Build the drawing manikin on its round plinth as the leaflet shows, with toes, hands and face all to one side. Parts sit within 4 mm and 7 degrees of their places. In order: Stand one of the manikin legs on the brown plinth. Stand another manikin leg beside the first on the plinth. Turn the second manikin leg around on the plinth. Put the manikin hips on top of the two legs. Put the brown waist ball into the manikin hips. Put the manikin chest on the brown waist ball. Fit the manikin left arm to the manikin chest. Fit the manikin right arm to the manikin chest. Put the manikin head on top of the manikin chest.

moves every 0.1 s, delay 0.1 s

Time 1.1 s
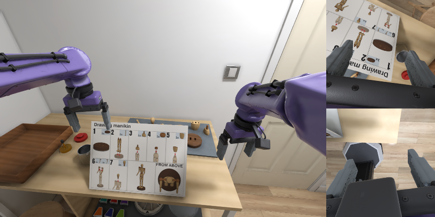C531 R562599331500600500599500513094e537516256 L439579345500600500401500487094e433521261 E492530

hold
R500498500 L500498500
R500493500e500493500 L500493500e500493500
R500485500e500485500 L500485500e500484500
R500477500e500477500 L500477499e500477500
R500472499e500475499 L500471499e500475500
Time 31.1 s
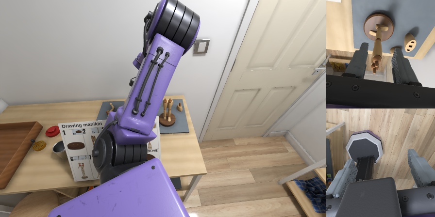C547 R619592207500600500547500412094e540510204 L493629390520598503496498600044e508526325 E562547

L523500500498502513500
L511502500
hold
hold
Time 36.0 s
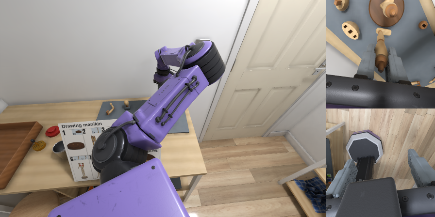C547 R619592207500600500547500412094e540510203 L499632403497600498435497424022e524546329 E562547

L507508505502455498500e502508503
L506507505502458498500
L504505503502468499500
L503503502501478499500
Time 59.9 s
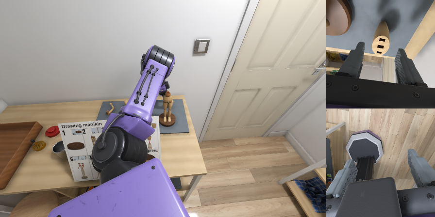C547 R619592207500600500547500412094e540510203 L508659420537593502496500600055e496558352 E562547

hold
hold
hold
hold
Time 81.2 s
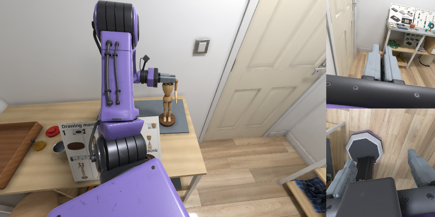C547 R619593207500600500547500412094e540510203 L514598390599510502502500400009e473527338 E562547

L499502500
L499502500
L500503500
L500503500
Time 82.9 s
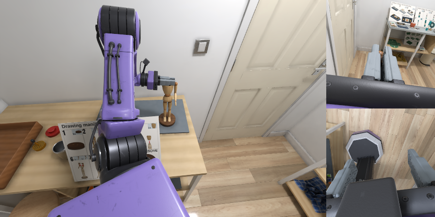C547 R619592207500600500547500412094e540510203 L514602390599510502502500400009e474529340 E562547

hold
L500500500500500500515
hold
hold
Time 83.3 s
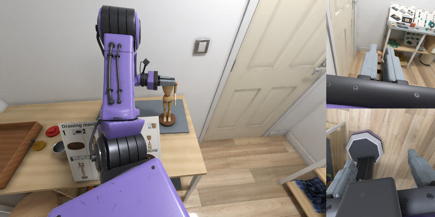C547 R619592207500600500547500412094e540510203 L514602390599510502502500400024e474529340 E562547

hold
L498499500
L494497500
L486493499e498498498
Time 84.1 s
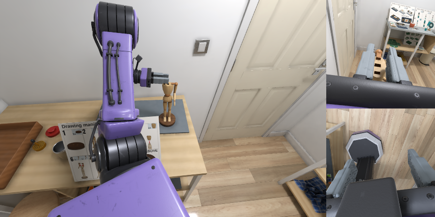C547 R619592207500600500547500412094e540510203 L505596390599510503503500400024e473528339 E562547

L479472499e493489489
L487482499e493493492
L494491500500500499500
hold
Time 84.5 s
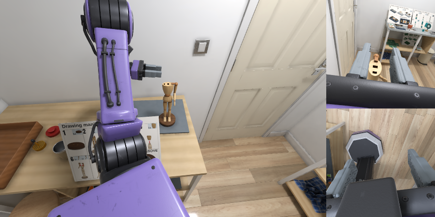C547 R619593207500600500547500412094e540510204 L497587390599510502502500400036e471524335 E562547

hold
hold
hold
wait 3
L500502502500499500500
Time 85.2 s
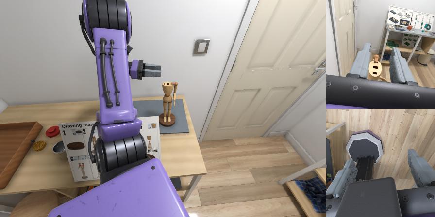C547 R619593207500600500547500412094e540510203 L497587390600510502502500400036e470523334 E562547

L500505505501496501500
L500508510501493501500e499502501
L499512515501491502500e496502502
L497517519501488503500e495504503
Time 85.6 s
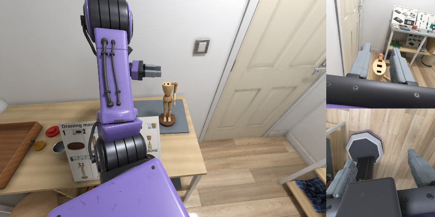C547 R619592207500600500547500412094e540510203 L497589392599510508508501400036e470524335 E562547

L494522522502486505500e497504504
L492529524502484507500e497505504
L489535526502482510500e496506505
L486542526501481513500e495506505
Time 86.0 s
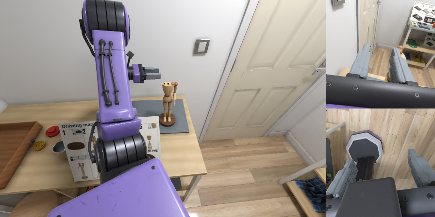C547 R619592207500600500547500412094e540510203 L495598401595517526526504403036e468526337 E562547

L481549524500480517500e495506506
L475555520499481521500e495507506
L470561514498482525500e495508506
L465566507497484528500e495509506
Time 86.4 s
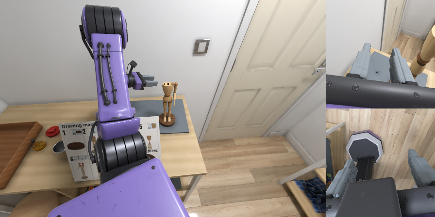C547 R619592207500600500547500412094e540510203 L488617410580536548547512412036e466529339 E562547

L461566501496486531500e495509506
L455562498496489535500e495508506
L450556494496493538500e496506505
L446550490495496539500e496506504
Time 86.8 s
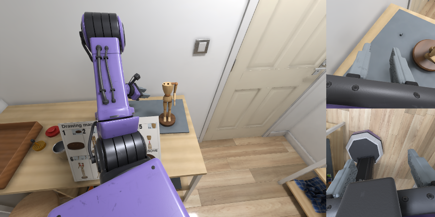C547 R619592207500600500547500412094e540510203 L473641411551565557552529420036e463532342 E562547

L445544484492499539500e496506503
L446538478489502539500e496505502
L448532472485504537500e496505502
L451527467482506534500e496505503
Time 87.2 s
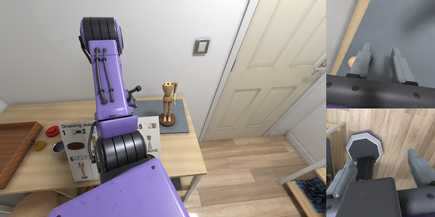C547 R619592207500600500547500412094e540510203 L452658404513586549533543416036e461535343 E562547

L455521464480507530500e496506502
L460516462479507527500e496505503
L466511462478507523500e497505502
L471506463479507519500e497504502
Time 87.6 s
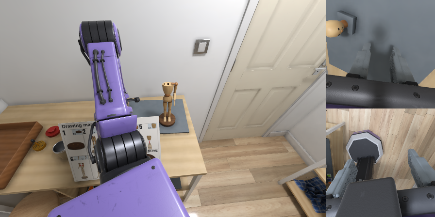C547 R619592207500600500547500412094e540510203 L436666391481595526511529405036e459537344 E562547

L476503465480506516500e497504502
L481501469482505513500
L485500475484504510500
L489499480488503507500
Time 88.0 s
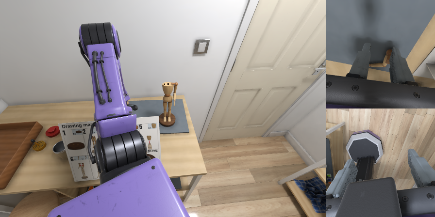C547 R619593207500600500547500412094e540510203 L427667379464593505500505400036e458538345 E562547

L493499486491502505500
L496499491
L498499496497500501500
hold
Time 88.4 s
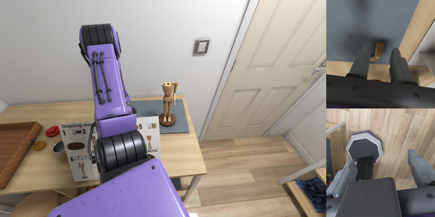C547 R619593207500600500547500412094e540510203 L425667374459591496497495400036e458539345 E562547

hold
hold
L502499500500500505500e517502505
L504499500500500510500e533505510
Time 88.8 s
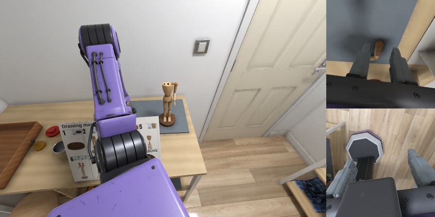C547 R619593207500600500547500412094e540510203 L425667374458591495498494400036e457539345 E562547

L506499500500501513500e540508512
L507498500501501512500
L505499500501501508500
hold
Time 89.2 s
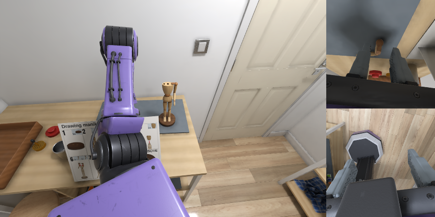C547 R619593207500600500547500412094e540510203 L426666374445583496498494400036e469541349 E562547

L500500499500500501500
hold
hold
L499502500
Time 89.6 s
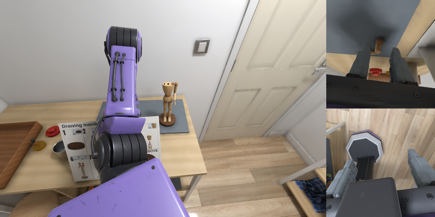C547 R619592207500600500547500412094e540510203 L427666374444582497498494400036e473542349 E562547

L497504500
L494508499
L492511499
L490514500
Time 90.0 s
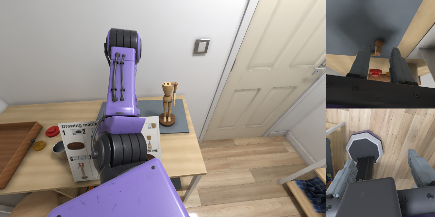C547 R619592207500600500547500412094e540510203 L425668374443582497498494400036e472543350 E562547

L490515500
L490515499
L491513500
L493510500
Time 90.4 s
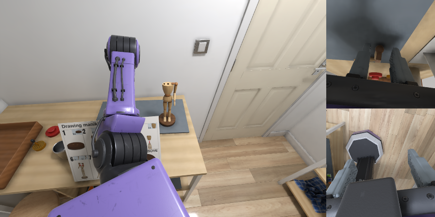C547 R619592207500600500547500412094e540510203 L422674373443582497498494400036e470549352 E562547

L495506500500499499500
hold
L499501499500500500500
hold
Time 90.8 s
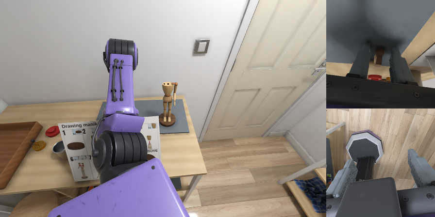C547 R619592207500600500547500412094e540510203 L420676373444583496499494400036e468551353 E562547

L501500500500500500464
hold
hold
hold
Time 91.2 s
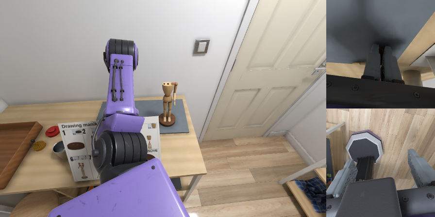C547 R619592207500600500547500412094e540510203 L420676373444583496498494400009e468551353 E562547

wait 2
L500496500
L500490500501499501500
L502482503506492503500
L505476507513484506500
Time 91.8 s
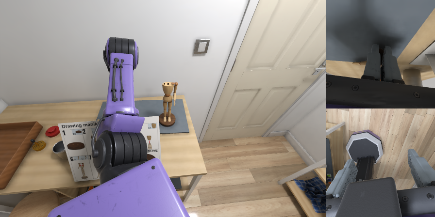C547 R619592207500600500547500412094e540510203 L420674374444583496499495400009e468550353 E562547

L512469515519476507500
L518464520523471508500
L522462524525468507500
L524461524525468506500
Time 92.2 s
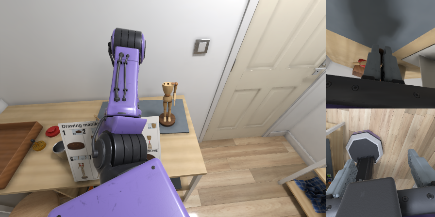C547 R619592207500600500547500412094e540510203 L425662379437578498530522407009e475544350 E562547

L525461524525469505500e521483489
L527461524526469505500
L528461523526469505500
L530461522526470504500
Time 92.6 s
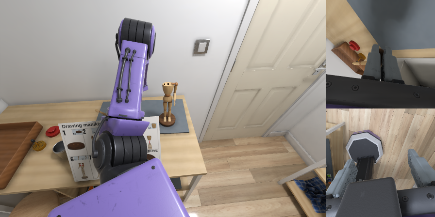C547 R619593207500600500547500412094e540510203 L435647389434575497561551440009e482537346 E562547

L530462521527470504500
L531463520527470504500
L532463519528470504500e527495488
L534464517528471504500e529497487
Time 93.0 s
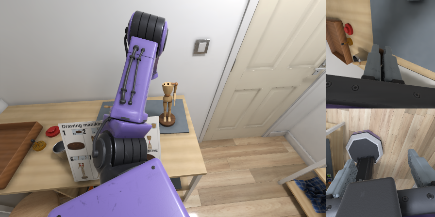C547 R619593207500600500547500412094e540510203 L447633397432573496573568489009e490533341 E562547

L535464515529472504500e530498486
L536465513529472504500
L537466511530472505500
L538468508530472505500
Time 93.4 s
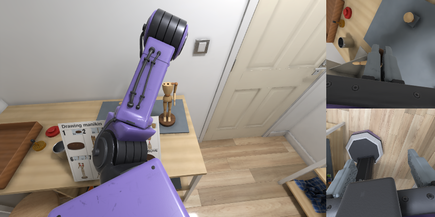C547 R619593207500600500547500412094e540510203 L460619402429571497563565542009e501531336 E562547

L540470505531473506500
L542471502531474506500
L543472498531475506500e536513481
L544473496531475507500e534516481
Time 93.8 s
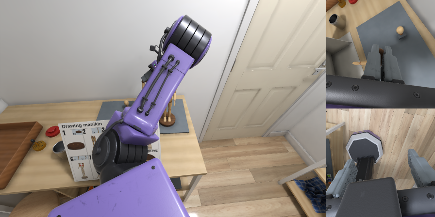C547 R619592207500600500547500412094e540510203 L476607404425566500537543582009e513533330 E562547

L544476494530476507500e531518483
L542479493527478506500e526518486
L532484493520483505500
L521490495514489503500
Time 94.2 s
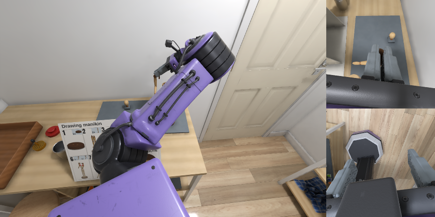C547 R619592207500600500547500412094e540510203 L492598402420560500507509599009e525539323 E562547

L510495497507494502500
hold
hold
hold
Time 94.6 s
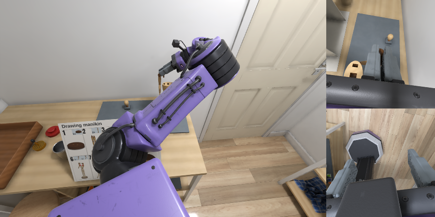C547 R619592207500600500547500412094e540510203 L496597400418558499499500600009e528542321 E562547

hold
L500500498
L500500495
L500500491
L500500488
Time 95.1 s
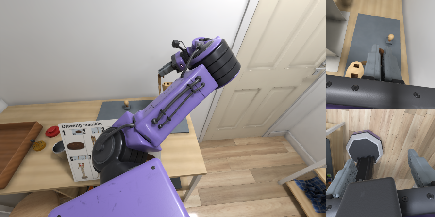C547 R619592207500600500547500412094e540510203 L496597399418558499499500600009e528542320 E562547

L501501485500499500500
L501501484
L501501484
L501501486500499500500e500492490
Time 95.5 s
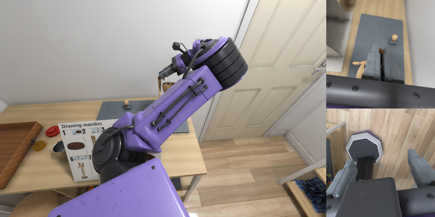C547 R619592207500600500547500412094e540510203 L496597394418558499499500600009e529540316 E562547

L501501489e497491493
L501501492e496492497
L500502496
L500503498
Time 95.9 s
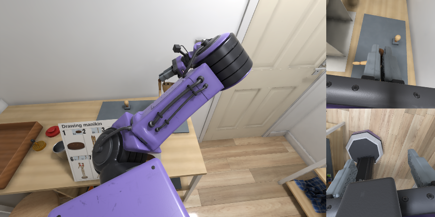C547 R619593207500600500547500412094e540510203 L497598390418558498498500600009e529537313 E562547

hold
L500502500
hold
hold
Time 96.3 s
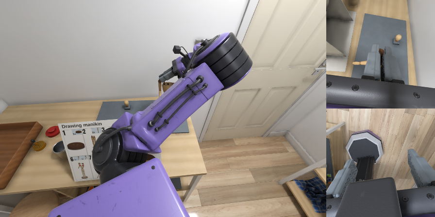C547 R619593207500600500547500412094e540510203 L496599390418558498498500600009e529537313 E562547

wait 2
L500501499
L501502499
L501504500
L500504500
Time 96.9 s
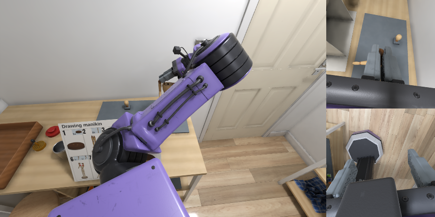C547 R619593207500600500547500412094e540510203 L497599390418558498498500600009e529537314 E562547

L500505500
L500505500
L500506500
L500506500
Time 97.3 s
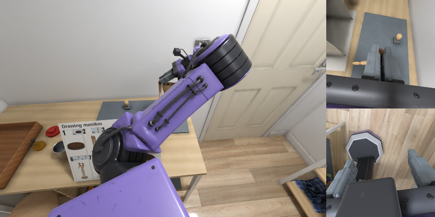C547 R619593207500600500547500412094e540510203 L497601390418558498498500600009e529537314 E562547

L500506500
hold
hold
hold
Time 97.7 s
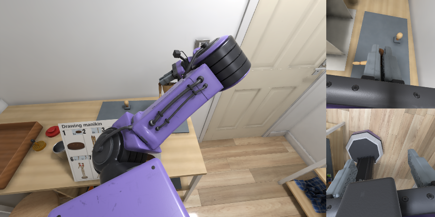C547 R619593207500600500547500412094e540510203 L497603390418558498498500600009e529538315 E562547

L500500499500500500515
hold
hold
hold
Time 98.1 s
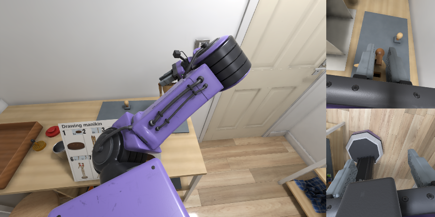C547 R619593207500600500547500412094e540510203 L497603390418558498498500600024e529538315 E562547

L500499500
L503496500
L507491500
L514482500
L516477500500500499500
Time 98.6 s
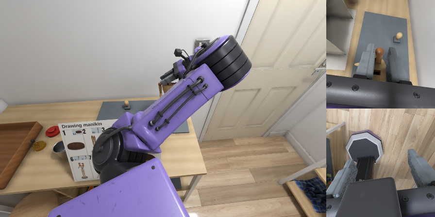C547 R619593207500600500547500412094e540510203 L498601390418558498498500600024e529538314 E562547

L504481501496502496500
L485492502491503492503
L464505504489504488500
L450514506490504486505e470478514
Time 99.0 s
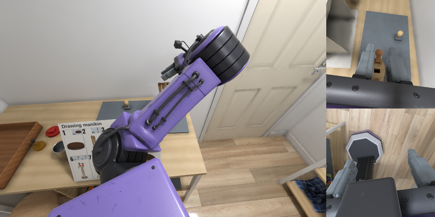C547 R619593207500600500547500412094e540510204 L498595391422563496501507600027e526534314 E562547

L444520508491504486500e460477519
L446524509492505486505e451478523
L449528510493506485500e447483526
L452532512493507484505e449490526
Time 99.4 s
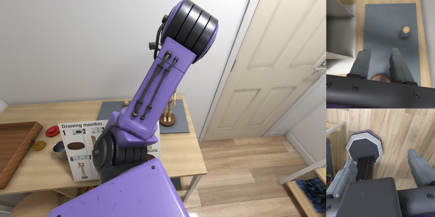C547 R619592207500600500547500412094e540510203 L478603393435575492509518598035e512525321 E562547

L454535515493508483500e449498528
L458539518493510482505e448504529
L463544520494513483500
L468547522496515484504
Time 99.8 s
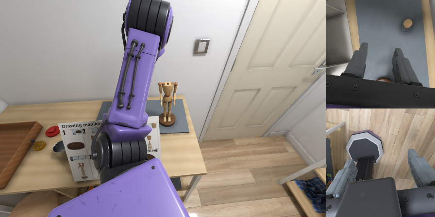C547 R619592207500600500547500412094e540510203 L461617399452587490524524594045e492524332 E562547

L472550523498517485500
L476551523501518487500
L477553523506520490500
L477552522510521493500
